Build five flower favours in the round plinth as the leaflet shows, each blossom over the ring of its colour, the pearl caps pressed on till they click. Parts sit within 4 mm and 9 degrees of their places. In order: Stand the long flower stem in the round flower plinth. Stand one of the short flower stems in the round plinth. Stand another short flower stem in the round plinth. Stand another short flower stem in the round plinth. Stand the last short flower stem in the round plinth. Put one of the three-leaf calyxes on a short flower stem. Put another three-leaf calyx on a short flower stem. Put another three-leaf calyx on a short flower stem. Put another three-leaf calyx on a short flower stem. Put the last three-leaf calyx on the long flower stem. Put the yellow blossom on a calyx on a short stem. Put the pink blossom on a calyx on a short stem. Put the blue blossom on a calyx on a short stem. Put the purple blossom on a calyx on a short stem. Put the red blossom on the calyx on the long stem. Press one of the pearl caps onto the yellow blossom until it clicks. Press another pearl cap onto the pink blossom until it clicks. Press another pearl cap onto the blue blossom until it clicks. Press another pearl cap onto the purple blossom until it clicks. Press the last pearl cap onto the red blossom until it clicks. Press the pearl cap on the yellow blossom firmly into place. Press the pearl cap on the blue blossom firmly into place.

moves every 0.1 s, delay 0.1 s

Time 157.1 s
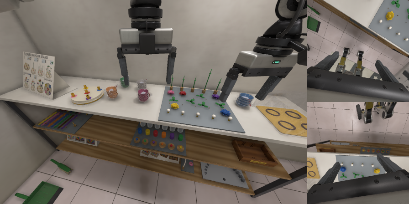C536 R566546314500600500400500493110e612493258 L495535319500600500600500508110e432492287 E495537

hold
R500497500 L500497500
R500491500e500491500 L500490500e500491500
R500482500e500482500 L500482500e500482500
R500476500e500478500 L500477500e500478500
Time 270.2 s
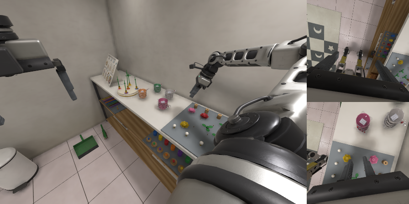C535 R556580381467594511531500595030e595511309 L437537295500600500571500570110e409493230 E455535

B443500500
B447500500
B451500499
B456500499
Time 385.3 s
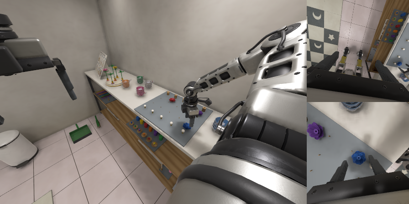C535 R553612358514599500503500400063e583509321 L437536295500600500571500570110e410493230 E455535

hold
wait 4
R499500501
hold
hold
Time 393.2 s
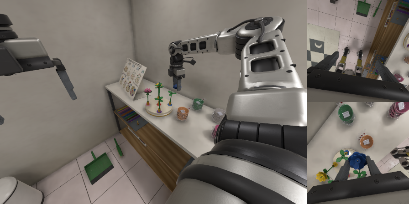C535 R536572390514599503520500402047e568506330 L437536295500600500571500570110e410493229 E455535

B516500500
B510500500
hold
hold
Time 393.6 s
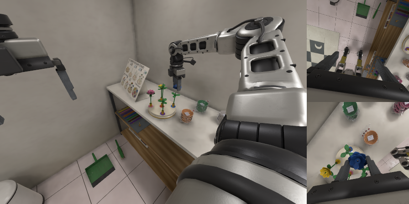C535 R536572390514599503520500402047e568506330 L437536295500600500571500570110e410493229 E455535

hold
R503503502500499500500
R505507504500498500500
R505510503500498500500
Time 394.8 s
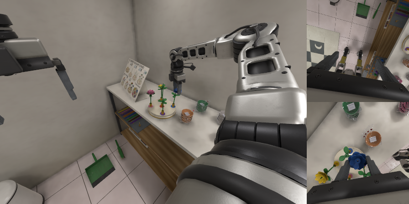C535 R537580391514599503523500403047e569509331 L437536295500600500571500570110e410493230 E455535

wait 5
R500500508
R500501516
R500502520
R500503520
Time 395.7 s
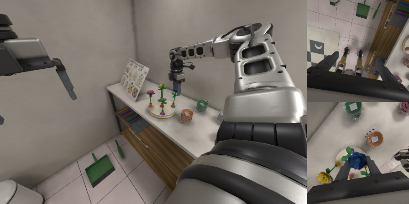C535 R537580395514599503523500403047e563509333 L437536295500600500571500570110e410493230 E455535

R500505516
R500507511
R500507506
R500505502
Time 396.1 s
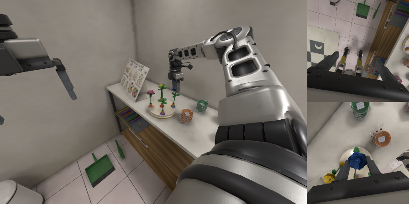C535 R537582402514599503523500403047e558511336 L437536295500600500571500570110e410493230 E455535

R500504501
R500505500
R500505500
R500505500
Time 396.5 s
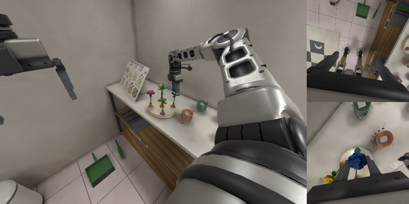C535 R537585402514599503523500403047e558512336 L437536295500600500571500570110e410493230 E455535

R500507501
R499508503
R498509505
R498508505
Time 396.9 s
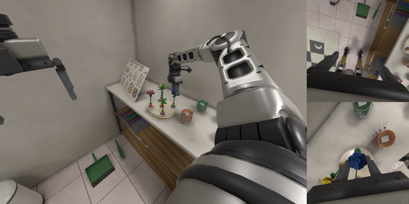C535 R537588403514599503523500403047e556514338 L437536295500600500571500570110e410493230 E455535

R499505504
R500502502
R500501500
hold
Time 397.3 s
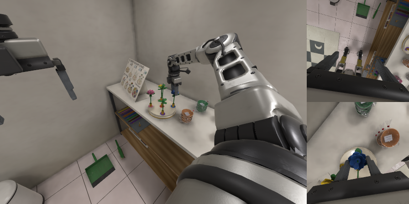C535 R537590404514599503523500403047e555515338 L437536295500600500571500570110e410493230 E455535

hold
hold
R501500500500500500516
hold
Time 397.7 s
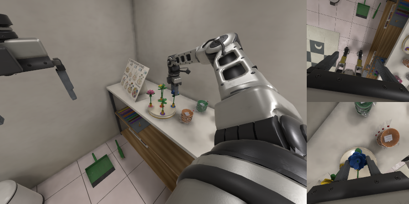C535 R537590404514599503523500403064e555515338 L437536295500600500571500570110e410493230 E455535

hold
hold
R500495500
R500486500
R506479496500498500500
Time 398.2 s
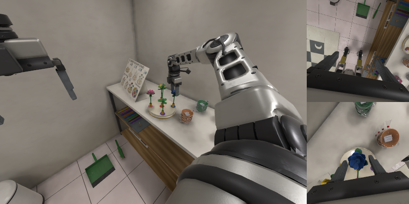C535 R537588404514599503523500403063e555513338 L437536295500600500571500570110e410493229 E455535

R517476489500495500500
R528480483500492499500
R535489479501491498500e548506480
R532496480500492498500e546518481
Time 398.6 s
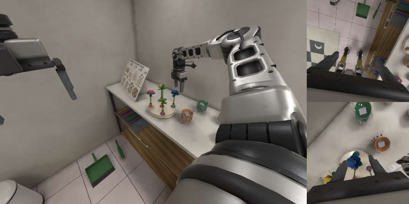C535 R546579399514599505531501405063e571511331 L437536295500600500571500570110e410493230 E455535

R523500486500494499500
R513501492500496499500
hold
hold
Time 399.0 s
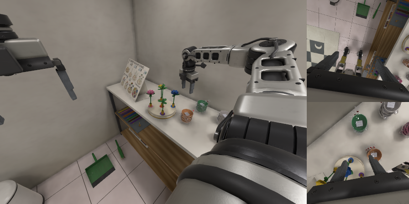C535 R554579393515599507539501408063e581517326 L437536295500600500571500570110e409493230 E455535

hold
B499500500
B493500500
B485500500
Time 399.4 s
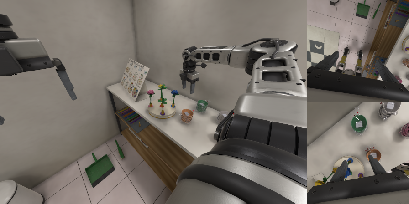C535 R554579393515599507539500408063e581517326 L437536295500600500571500570110e410493229 E455535

B477500499
R501499499 B470500499
B463500499
B456500499
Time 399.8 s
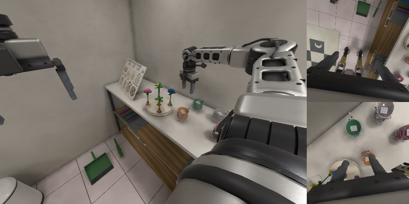C535 R554579393515599507539500408063e582517325 L437536295500600500571500570110e411493228 E455535

B450500499
B445500499
B440500499
B437500499
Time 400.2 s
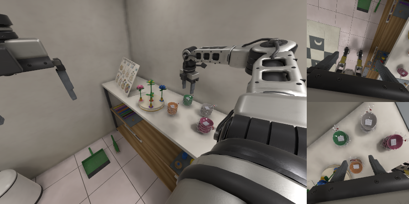C535 R554579393515599507539500408063e583517324 L437536295500600500571500570110e412493227 E455535

B434500499
B432500499
B430500499
B430500499
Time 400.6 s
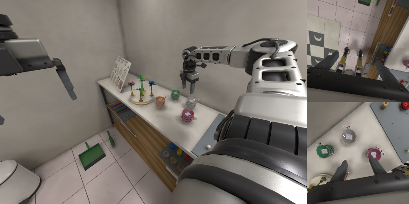C535 R554579393515599507539500408063e583517324 L437536295500600500571500570110e412493227 E455535

B431500498
B432500498
B434500499
B437500499
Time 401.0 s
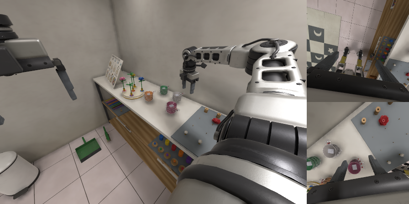C535 R554579393515599507539500408063e583517324 L437536295500600500571500570110e412493227 E455535

B442500499
B446500499
B451500499
B457500499
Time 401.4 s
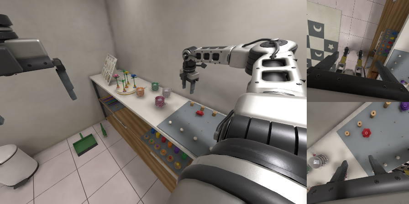C535 R554579393515599507539501408063e582517325 L437536295500600500571500570110e411493228 E455535

B464500499
B472500500
B479500500
B486500500
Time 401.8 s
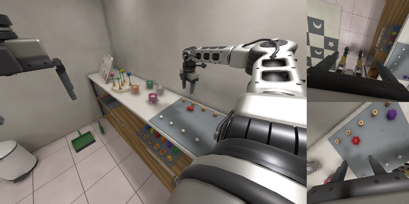C535 R554579393515599507539501408063e581517326 L437536295500600500571500570110e410493229 E455535

B494500499
hold
hold
hold
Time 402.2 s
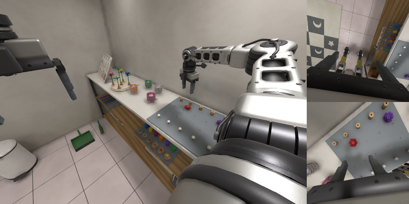C535 R554579393515599507539500408063e580517326 L437536295500600500571500570110e410493229 E455535

hold
hold
R500500500
hold
hold
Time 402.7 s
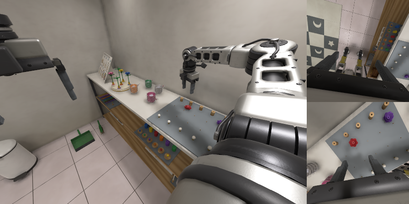C535 R554579393515599507539500408063e580517326 L437536295500600500571500570110e409493230 E455535

hold
R508503496500498500500
R515506492500496499500e517515490
R516508490501495499500e516506488
R518509489501495499500e512489486
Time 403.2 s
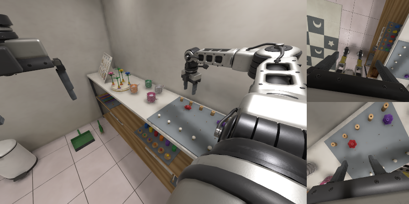C535 R558580391516598508543500410063e586521323 L437536295500600500571500570110e409493230 E455535

R521509487500495499500e508475484
R523510487500495499500e506474484
R527512485500493499500
R535516479500491499500
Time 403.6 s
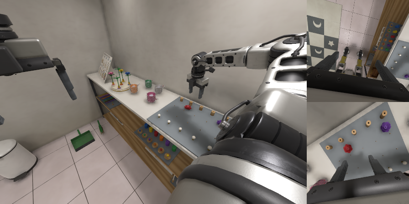C535 R568585385516598510550501413063e589511316 L437536295500600500571500570110e410493230 E455535

R542518475501490499500
R544519474501489499500
R543520474500489498500
R541521475500490498500
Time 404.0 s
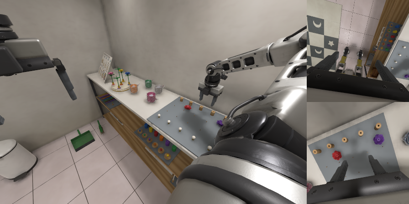C535 R586593375516598514563501423063e593503305 L437536295500600500571500570110e409493230 E455535

R538522477501490498500
R535523480501491498500
R528524484500493499500
R518524489500495499500
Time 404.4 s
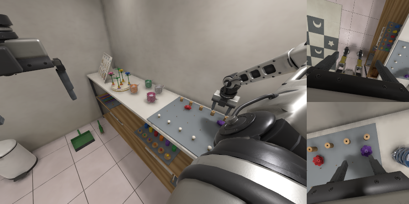C535 R602603365516597518574500433063e596503300 L437536295500600500571500570110e409493230 E455535

R510520494
R505514498
R501509499500500500500
R500506500
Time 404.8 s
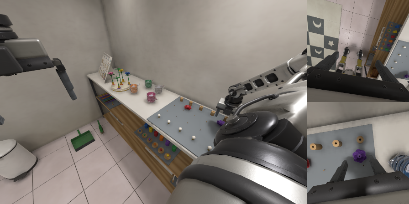C535 R605611363516597518576500435063e596506302 L437536295500600500571500570110e409493230 E455535

R500504500
R500503500
hold
hold
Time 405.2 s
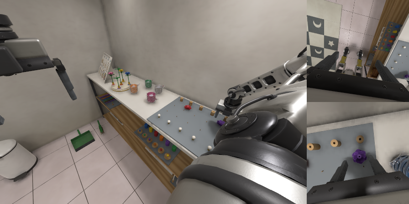C535 R605612363516597518576500435063e596507303 L437536295500600500571500570110e410493230 E455535

hold
hold
R503505500
R506510500500499500500
R504514500
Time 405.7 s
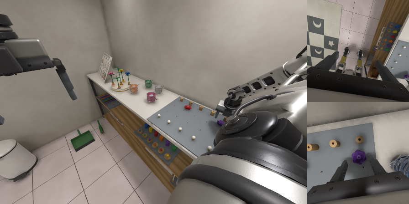C535 R607615363516597518576500436063e597508304 L437536295500600500571500570110e410493230 E455535

R501516500e501511506
R500516500e501511506
R500514500
R500509500
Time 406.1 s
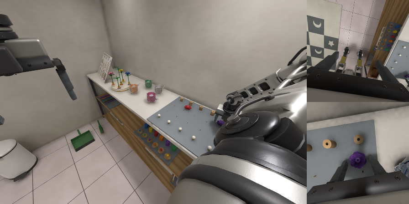C535 R607622363515597518577500436063e597513307 L437536295500600500571500570110e409493230 E455535

hold
hold
R500500500500500500460
R500501501500500500460
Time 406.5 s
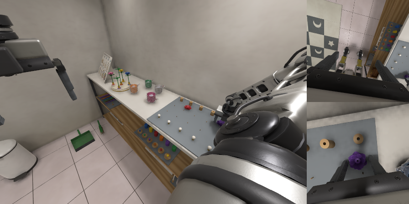C535 R607622363516597518577500436052e597513307 L437536295500600500571500570110e409493230 E455535

R500501501500500500460
R500500500500500500490
R499499500500500500490
R496490501500500500490
R491480502500499500500
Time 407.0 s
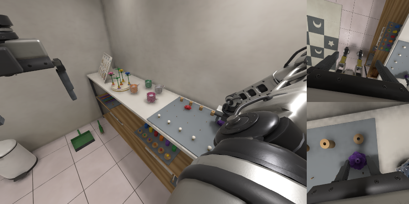C535 R607622363516597518577500436047e597512306 L437536295500600500571500570110e409493229 E455535

R477474504500497500500
R463472507500496500500
R456472509500495500500
R453474510500494500500
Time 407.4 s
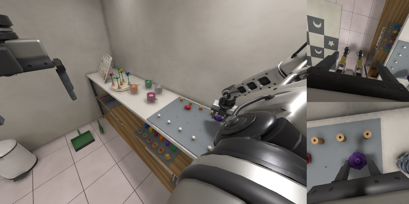C535 R595610365515597519580500440047e595505304 L437536295500600500571500570110e410493230 E455535

R452476511500494500500e498499502
R452477510499494500500
R451478510500494501500
R451478510500494501500
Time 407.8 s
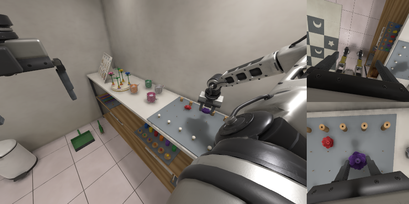C535 R573599370513597520585499447047e594505307 L437536295500600500571500570110e410493230 E455535

R452477510500494500500
R452477510500494500500
R451478511500494501500
R452478511500494501500
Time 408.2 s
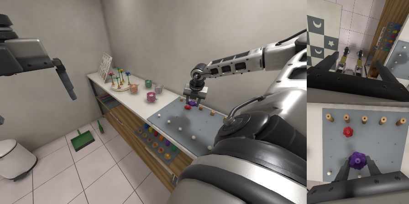C535 R552589375511597522589500455047e591512314 L437536295500600500571500570110e410493230 E455535

R460482509500495500500
R468485507500496500500
R472487506500496500500
R472487506500497500500e477572523
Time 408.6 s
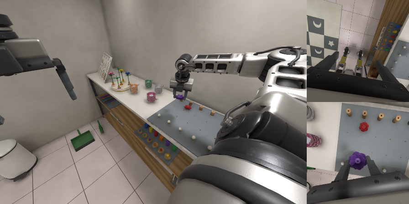C535 R535581378509597522593500462047e587531324 L437536295500600500571500570110e410493230 E455535

R470486507500497500500e463567524
R465483507501496500500
R469486506501496499500
R476489505501497500500e474504513
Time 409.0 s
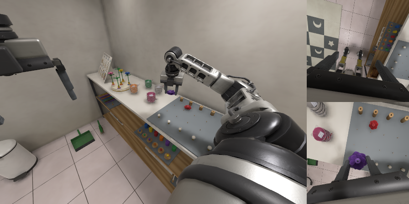C535 R522574381508597522594500467047e571551333 L437536295500600500571500570110e410493229 E455535

R487493503500498500500e489497506
hold
hold
hold
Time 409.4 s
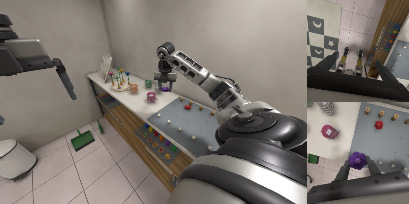C535 R517572382508597523595500469047e568551335 L437536295500600500571500570110e410493230 E455535

hold
B504500500
B511500500
B520500500
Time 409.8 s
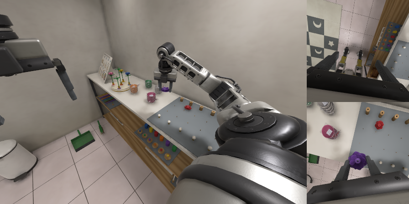C534 R517572382508597523595500469047e567551335 L437536295500600500571500570110e409493230 E455535

B529500501
B536500501
B543500501
B550500501
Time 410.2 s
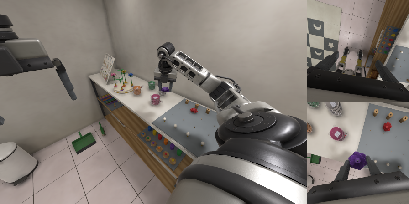C535 R517572382508597523595500469047e567551335 L437536295500600500571500570110e409493230 E455535

B555500501
B560500501
B564500501
B566500501
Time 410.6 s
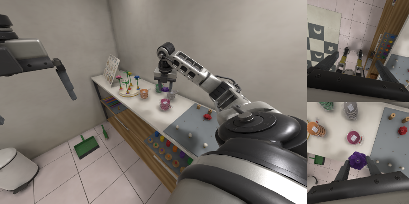C535 R517572382508597523595500469047e567551335 L437536295500600500571500570110e409493230 E455535

B568500501
B569500502
B568500502
B567500501
